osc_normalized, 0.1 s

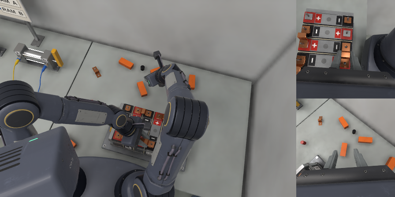R 544 -154 200, 45 35 -82, 62 -79 0, 45. L 249 -157 172, -9 -50 -86, -99 17 0, 23. Base. Camera -4 -156 1099, 43 1 -90, 10 -99 4

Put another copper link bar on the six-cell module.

[0.000, 0.000, 0.000, 0.000, 0.000, 0.000, 0.19, 0.002, 0.001, -0.023, 0.000, 0.000, 0.000, 1.00, 0.000, 0.000, 0.000]
